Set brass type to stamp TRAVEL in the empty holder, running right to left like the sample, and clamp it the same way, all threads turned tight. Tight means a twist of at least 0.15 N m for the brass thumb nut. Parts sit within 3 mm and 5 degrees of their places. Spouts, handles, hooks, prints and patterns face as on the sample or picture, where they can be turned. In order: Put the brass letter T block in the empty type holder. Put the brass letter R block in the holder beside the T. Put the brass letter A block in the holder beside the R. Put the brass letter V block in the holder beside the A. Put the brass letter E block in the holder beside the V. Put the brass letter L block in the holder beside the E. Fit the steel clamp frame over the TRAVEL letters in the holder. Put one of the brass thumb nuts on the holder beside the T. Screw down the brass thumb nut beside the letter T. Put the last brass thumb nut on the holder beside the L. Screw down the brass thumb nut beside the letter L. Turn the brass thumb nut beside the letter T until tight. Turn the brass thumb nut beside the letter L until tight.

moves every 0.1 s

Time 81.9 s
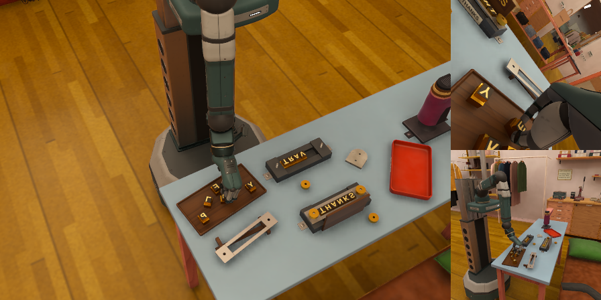C553 R499784424479597491538499407007t515531625i515563625m507543574e494645467

R502501502495484511500i500498500
R502501502494485511500
R501501502493485511500t499501499
R501501503492486512500
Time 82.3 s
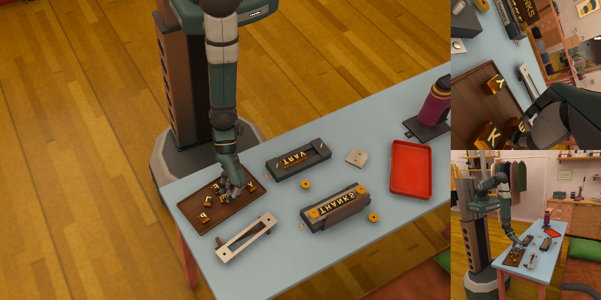C553 R499785425466590475559500419008t515530624i515563626m507543574e496647467

R501501503491486512500
R501502503490487511500
R501502503490488511500t500502500
R501501502490489510500
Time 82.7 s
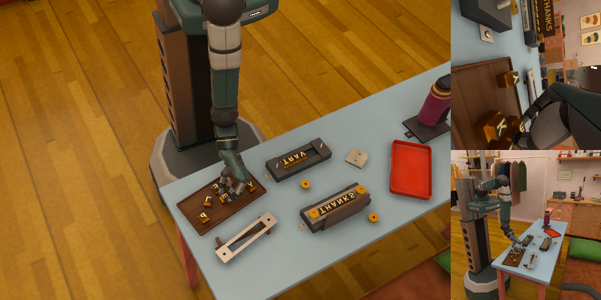C553 R499785425458579456573500432007t515530624i515563626m507543574e498652465

R501501502491491509500
R500501501494495505500t500502500
Ri500499499
R500500500
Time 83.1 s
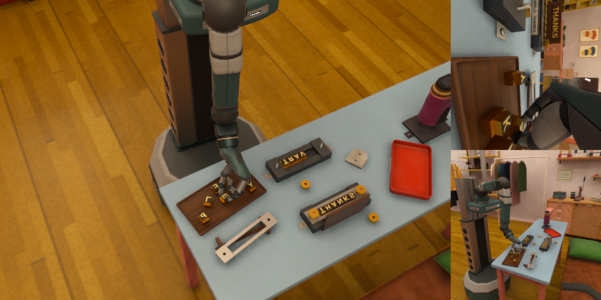C553 R499785425457573447577500436007t515531624i515563625m507543574e499655464

hold
hold
R500498499503503497500t501498500i500503500
R499496498507507493500t501497500
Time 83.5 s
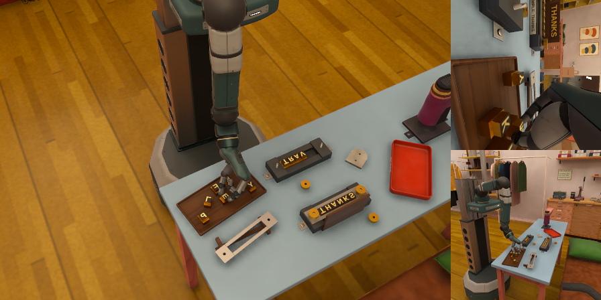C553 R499785425457576451575500434009t515530624i515564625m507544574e499655465

R499494497511511489500t501497500i500504500
R499493497513514487500i500502500
R499493497513517485500t500499500
R498494497512519484500
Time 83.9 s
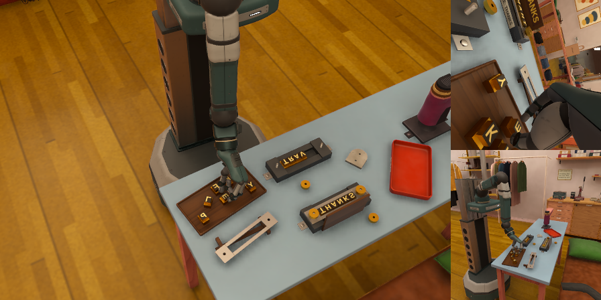C553 R499783425466590474560499420012t515528624i515566625m507544574e497647467

R498496497511520484500
R498497497509521484500
R498497497507522484500
R497498498506523484500
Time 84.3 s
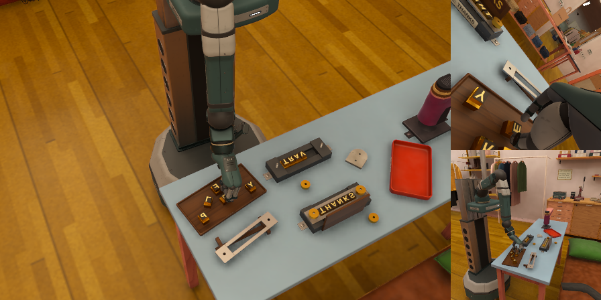C553 R499782424483598494532500405012t515528624i515566625m507544574e494643468

R497498498504523484500
R497499499502523484500
R497499500501523484500
R496500500500523484500
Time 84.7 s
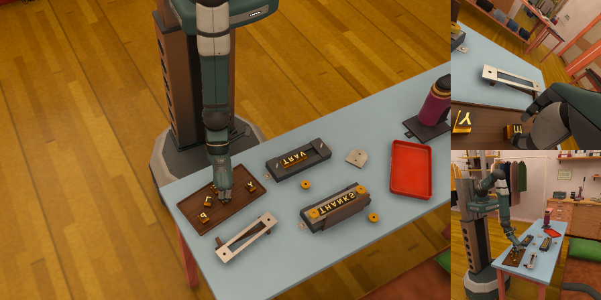C553 R499781424506600500499500400012t515528624i515566625m507544574e492642468

R496500500499522484500
R496501501497522484500
R497501502496522483500
R497502503494522483500
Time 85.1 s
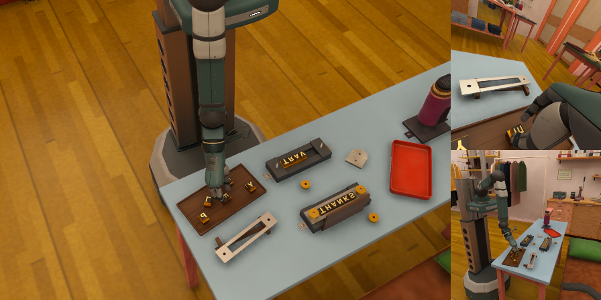C553 R498781424528596490467500406012t515528624i515566625m507544574e490644467

R497503503493521483500
R497503503491520483500
R498504503489518482500
R498505504487517482500
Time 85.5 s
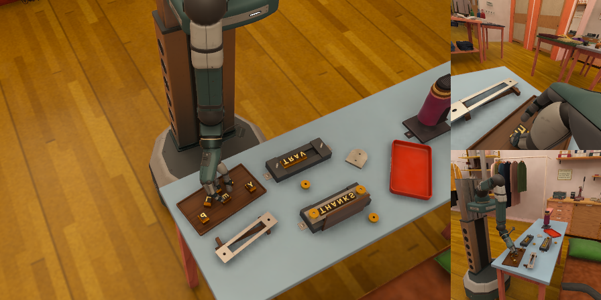C553 R498782425545583468442500418012t515528624i515566625m507544574e489651465

R498506504486515482500
R498507504486513484500
R499508503487509487500
R499508502490506490500
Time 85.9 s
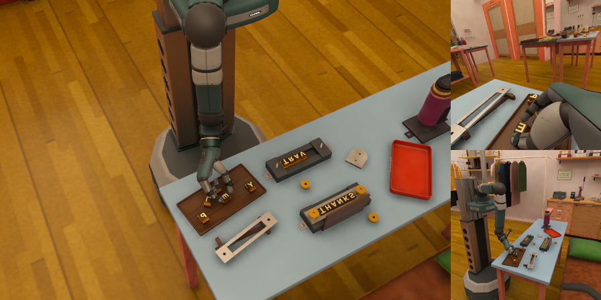C553 R498784425555564446430500429012t515528624i515566625m507544574e488665462

R499505501494504494500
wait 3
Rt500501500
Rm500500499
hold
hold
Rm500500499
hold
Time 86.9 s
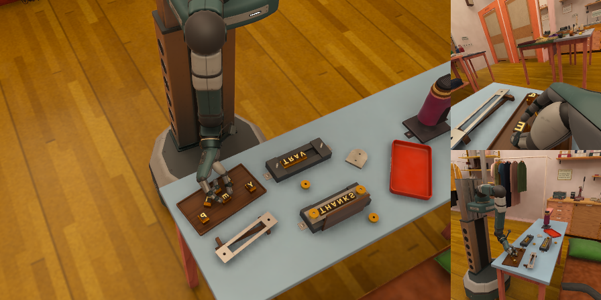C553 R498785425556560443428500430011t516529624i515566625m507544573e488669462

hold
Rm500500499
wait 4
R501500499502499502500
R501499499505497505500
R501498498508494509500t500501500
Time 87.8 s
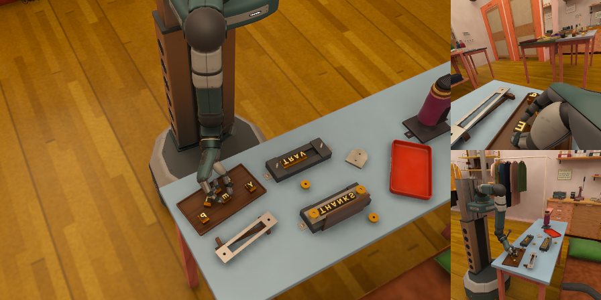C553 R498785425554565447430500428011t516529624i515566625m507544572e488667462

R501497498510493511500
R501497497511491512500
R501498498511490512500i500499500
R501498498510489513500
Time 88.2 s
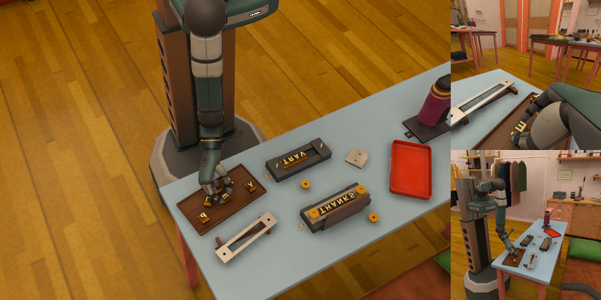C553 R498785425547581465440500420010t516529624i515566625m507544572e488657463

R501498498509489512500
R501498497508488512500
R502499498508487512500
R502498498507487512500
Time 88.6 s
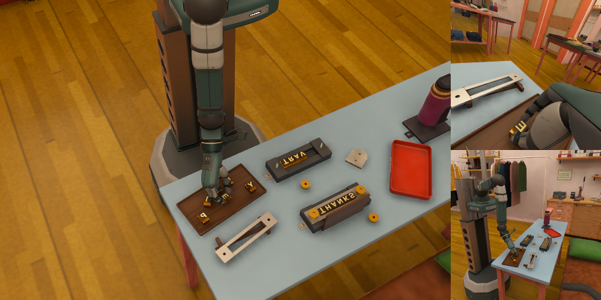C553 R498785425536591482455500411010t516529624i515566625m507544572e489651465

R502499498506487512500
R502499498505486511500
R502499498504486511500
R502499498503485511500
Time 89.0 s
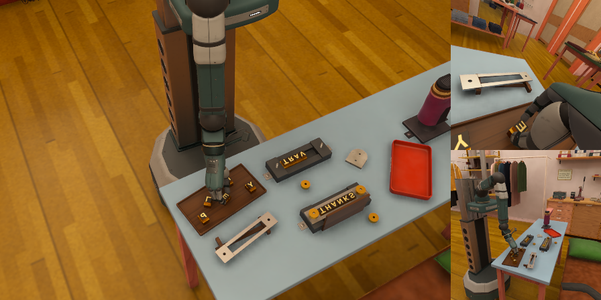C553 R498785424523597494474500403010t516529624i515566625m507544572e490647466

R502499499502485511500
R502499499502485511500
R502500499502485511500
R502500500501486510500
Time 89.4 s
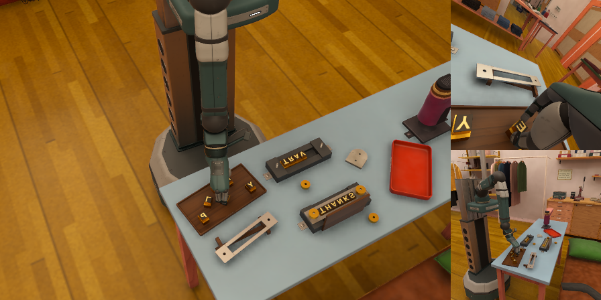C553 R498785424507600500496500400010t516529624i515566625m507544572e491645467

R502500500500487509500
R502500500500491506500
R501500500500496503500
hold
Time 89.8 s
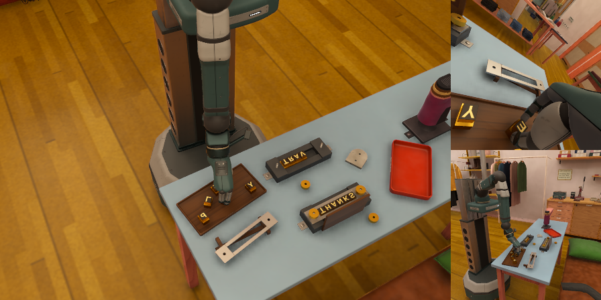C553 R499785424500600500507500400010t516529624i515566625m507544572e492645467

hold
R501500499500500500500t500504500i500496500m500500502
hold
Rt499500500i500498500
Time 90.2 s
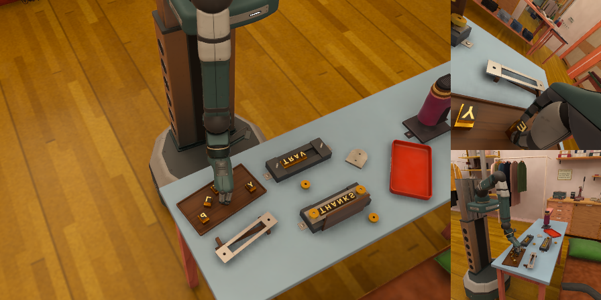C553 R499785424500600500507500400008t515530625i515564626m507544574e492645467

R500498500t500503499i500497499m499500500
R500489500t500504499m500500497
R502479501t501507499i501496499
R510471507500498500500m500500497
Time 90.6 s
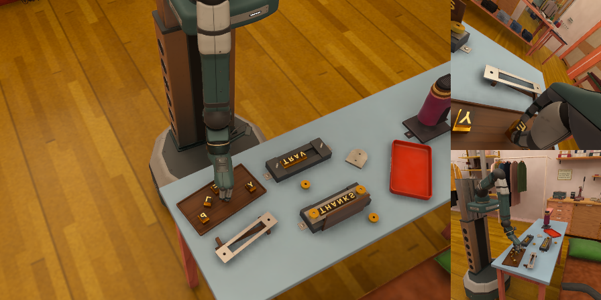C553 R499779424500600500507500400007t515531625i516564625m507544571e492641469

R521470513500495500500t500505499m500500497
R534480520500491500500i500495499m500500497
R544492525500489500500m500500497
R549499528501487500500
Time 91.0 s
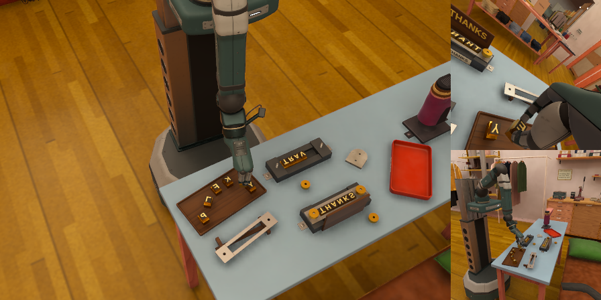C553 R514772433500600500520500402007t515531625i515564625m507544568e500633474

R550500529500487500500
R550500530500486500500
R550500530500486500500
R550500529501486500500
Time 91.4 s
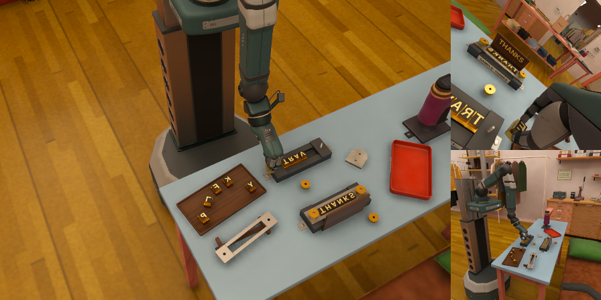C553 R533772445500600500540500408007t515531625i515564625m507544567e514632478

R550500529501486499500
R549500529500486499500
R548500529500486499500
R543500526500488500500
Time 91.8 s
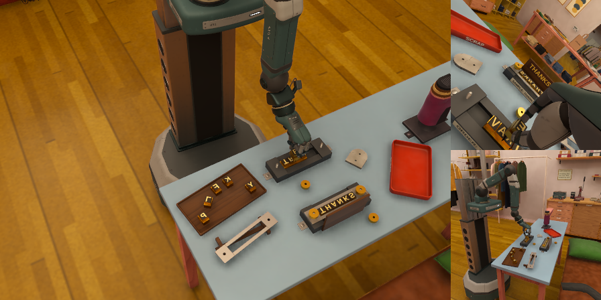C553 R552772457500600500557500418007t515531625i515564625m507544567e527632485

R537501522500490500500
R527505516500493500500
R518509511500495500500
R509507506
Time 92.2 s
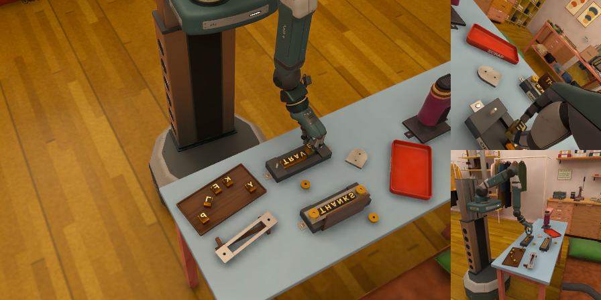C553 R562775463500600500565500424007t515531625i515564625m507544567e535634489

hold
R501499501
hold
hold
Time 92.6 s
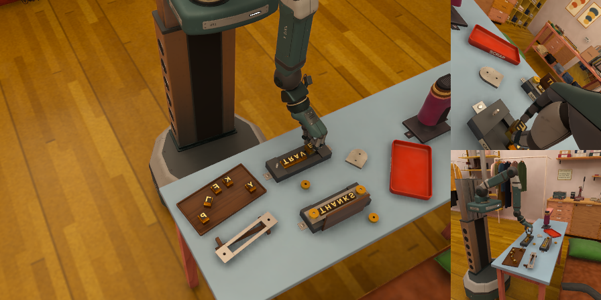C553 R562775463500600500565500424007t515531625i515564625m507544567e535635489

R500500500500500500500
R500501500t502505499
R499502500500501499500
R499504500
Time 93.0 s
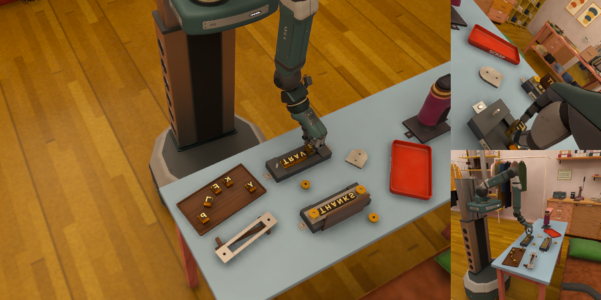C553 R562776463501600500564499423007t516531625i515564625m507544567e536635489

R499505500501501500500
R500506500
R500506501
R500505500
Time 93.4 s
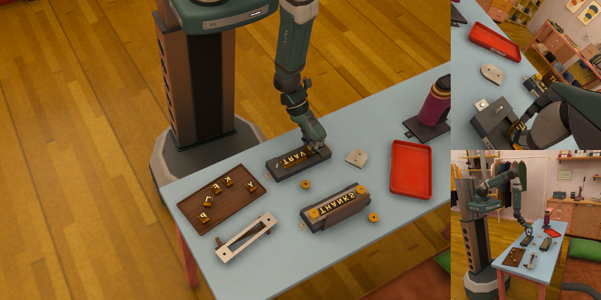C553 R562778464500600501564500423007t516531625i515564625m507544567e536638488

R500505500
R500506500
R499506500
R500505500
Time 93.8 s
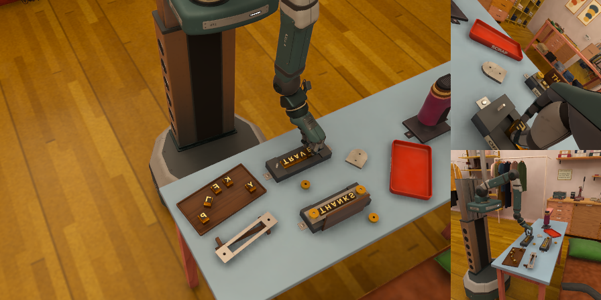C553 R562781464500600501564500423007t516531625i515564625m507544567e537640487

R500505500
R500505500
R498503499t500505499
R497501498500501500500
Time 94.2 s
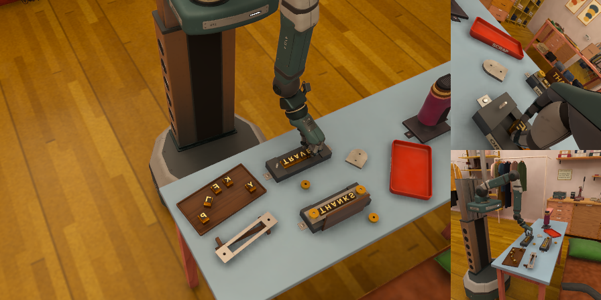C553 R562782463500600501564500423007t516531625i515563625m507544567e537642487

hold
R498501499
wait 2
Ri501496499
Rt500502499i500498499
R500500500t500499500i500501500
R500499500t500497500i500502500
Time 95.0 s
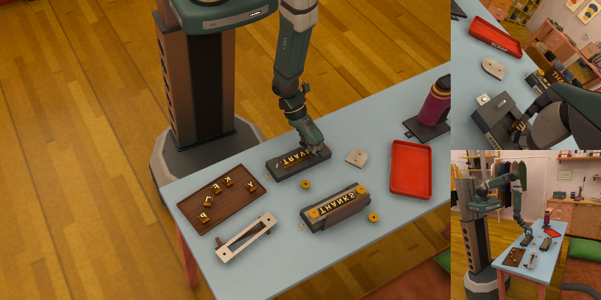C553 R561782463500600501563500423009t516530625i515564625m507544567e537642486

R501498500499499500500t500496500i500504500
R505497503498495501500t500494500i500505500m500500502
R508498507497491503500t500496500i500503500
R505500513497491503500m500501504
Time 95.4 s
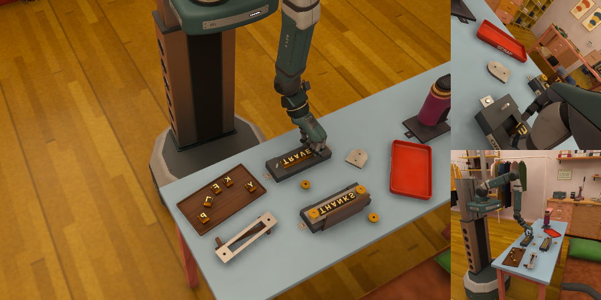C553 R563782465498600497569500428016t516525625i516569625m507544569e538641488

R499504517498493502500
R497509514m500500502
R498512507m500500502
R497508501
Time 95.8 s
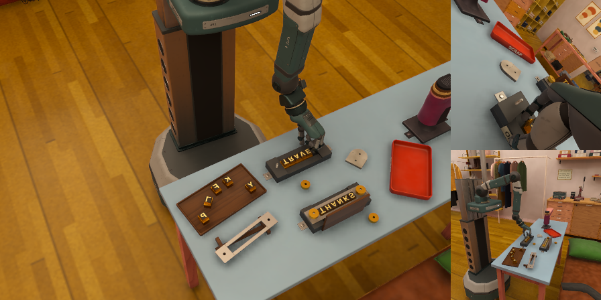C553 R562785469497600496573500431017t516525625i516569625m507544572e540644488

R495503499500501500500m500500502
R496500499t499501500
hold
hold
R502499500i499499500
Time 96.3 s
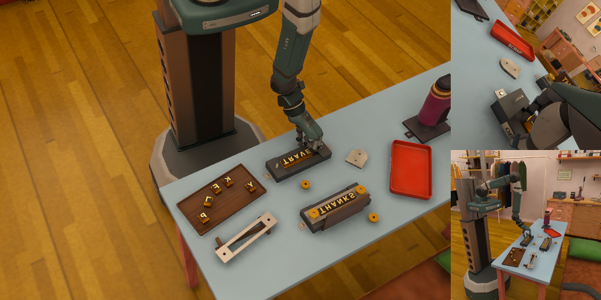C553 R561786469497600496572500431016t515525625i516569625m507544574e540645488

R503495501500499500500
R501485500
R495476498500502500500
R482477490501507499500
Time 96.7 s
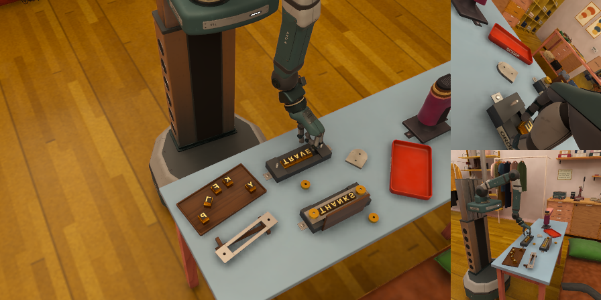C553 R561780469497600496572500430015t515525625i515568625m507544574e538639489

R469484482501512499500
R461493477502516498500
R456499475502518498500
R454501473501518498500
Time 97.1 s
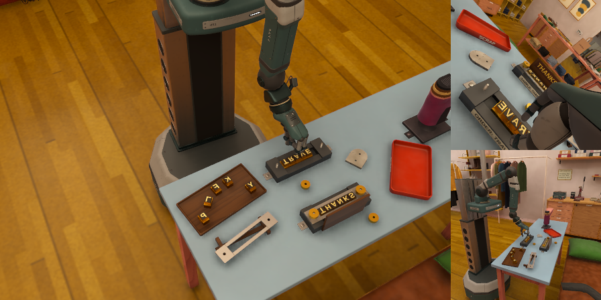C553 R547776460499600499556500417015t515526625i515568625m507544574e528635483

R453501473501518498500
R453501473501518497500
R453501473501518497500
R453501473500518498500
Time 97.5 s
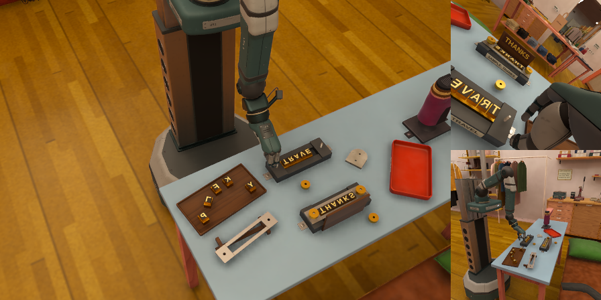C553 R529776449503600501532500405015t515526625i515568625m507544574e514636476

R452501473500518498500
R452501474500517498500
R453501474500517497500
R454501474500516497500
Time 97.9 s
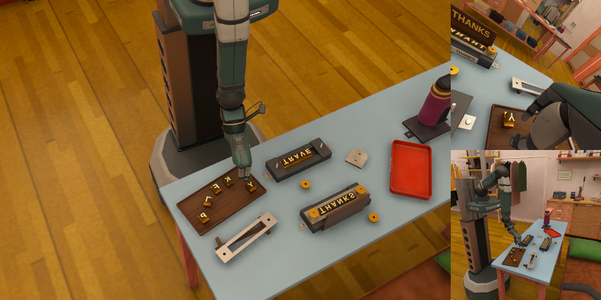C553 R510777438507600500508499400015t515526625i515568625m507544574e500637471

R455501475500515498500
R458501478500513498500
R464501481500512498500
R471500485500509498500
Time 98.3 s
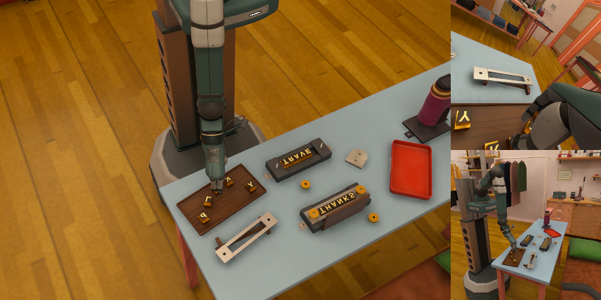C553 R494777428511599499488500401015t515526625i515568625m507544574e488638470

R477500489500507499500
R486500494
R494500498
hold
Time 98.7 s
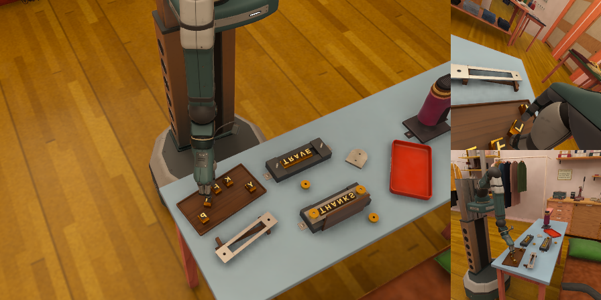C553 R488777425512599498481500402015t515526625i515568625m507544574e484639470

hold
R497507493500501500500
R494514487
R495517489500501500500
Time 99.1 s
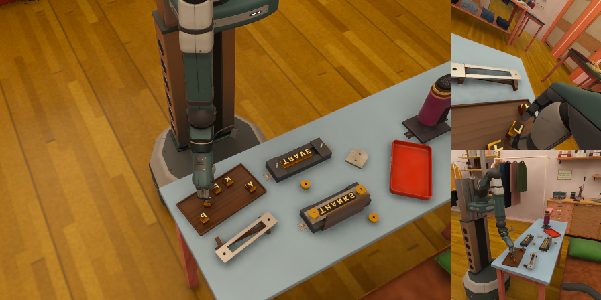C553 R487780423512599498480500402015t515526625i515568625m507544574e483642468

R497515495
R499509499
hold
hold
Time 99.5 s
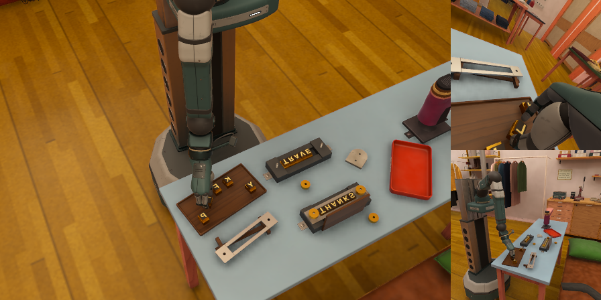C553 R486784421512599498480500402015t515526625i515568625m507544574e483646467

hold
R500501500t500506500i500495500
hold
Rt500506500i500494500
R500498501t500501500i501494500
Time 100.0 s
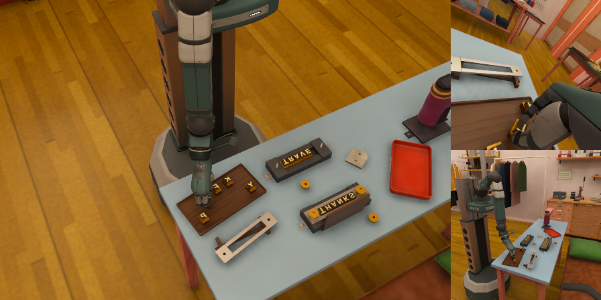C553 R486785421512599498480500402008t515530625i515564626m507544574e483646466

R500490501t500502499i500498499
R502481501t501506498i501495498m500500499
R509471504500498500500m500500497
R518469510500496500500
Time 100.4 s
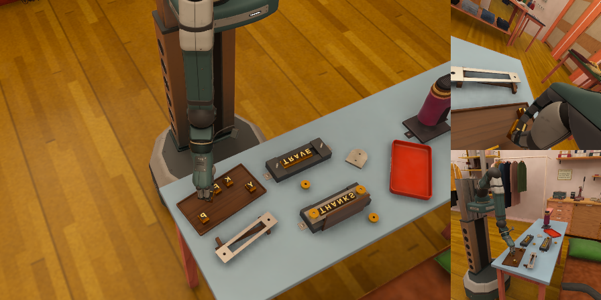C553 R489776423512599498482500402007t515531624i515563625m507544572e484639469

R531478516500493500500m500500497
R541492521500491500500m500500497
R547499524500489500500m500500497
R548500525500488500500
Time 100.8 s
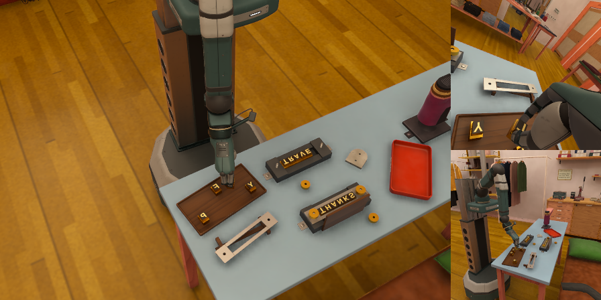C553 R505772432512599499496500400007t515531624i515563625m507544568e493633473

R548500525500488500500
R549500525500487500500
R549500525500487500500
R549500525501487500500
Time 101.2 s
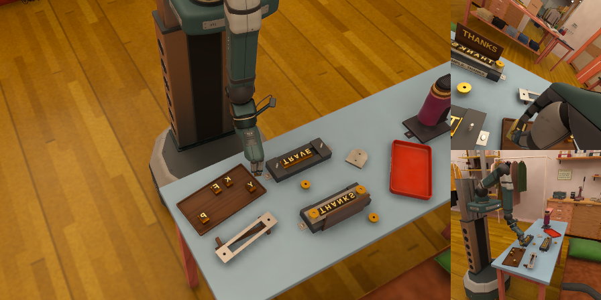C553 R524772442511599501514500401007t515531624i515563625m507544568e506633475

R549499525501487499500
R549499525500487499500
R549499526500486499500
R549500526500486500500
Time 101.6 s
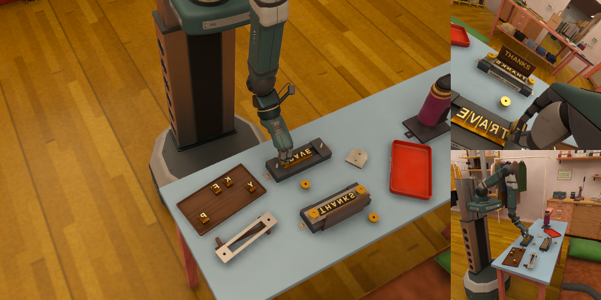C553 R543772453511599504533500406007t515531624i515563625m507544568e520632481

R547500525500486500500
R545500524500487500500
R541500522500489499500
R535501519500491499500
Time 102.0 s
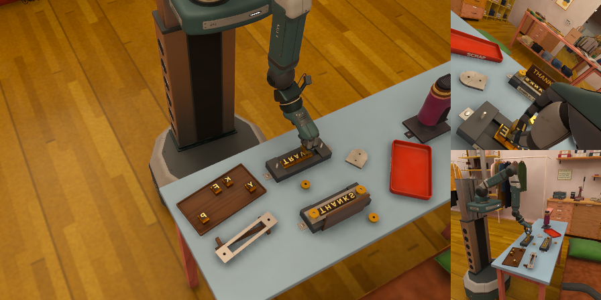C553 R560772462510599505549500413007t515531624i515563625m507544568e532633488

R525505514501494500500
R516509509501496500500
R508507505
hold
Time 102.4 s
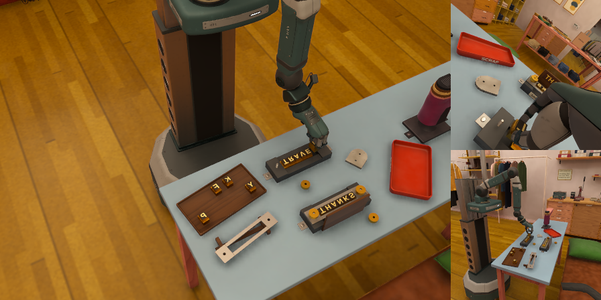C553 R566775465510599507554500416007t515531624i515563625m507544568e537636490

hold
hold
R499501500500502499500
R498503499502505497500
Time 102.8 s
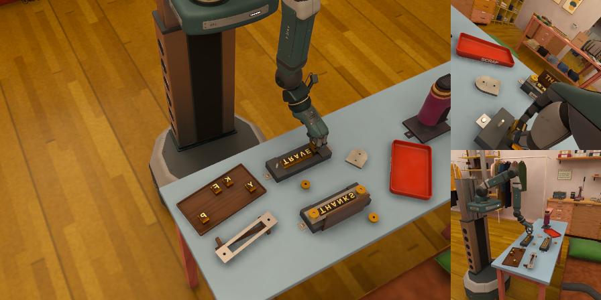C553 R566775466511599507552500415007t515531624i515563625m507544568e537636490

R498504499502506496500
R499505500
R499506500
R500505500
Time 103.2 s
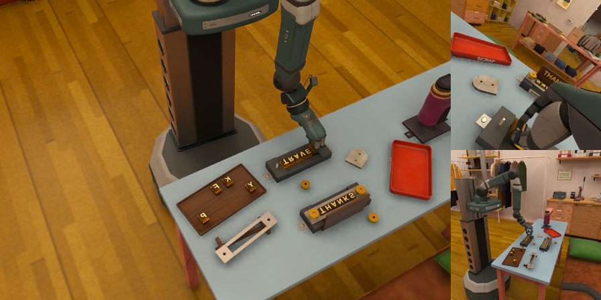C553 R566778465514599508548500412007t515531624i515563625m507544568e537638489

R500505500
R500505500
R500506500
R500506500
